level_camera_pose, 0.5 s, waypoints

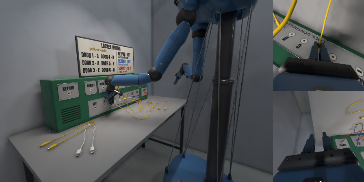R 457 170 1486, -42 88 21, -45 0 -89, 29. L -214 263 1003, -10 84 53, -52 40 -75, 11. Base. Camera 1157, 0 17 99, 100 2 0
R614543621458588521455500411029 L447566501490584553448540425011 B500500500

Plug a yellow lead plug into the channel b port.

R614542621458588521455500411029 L447566501489584553447541425027
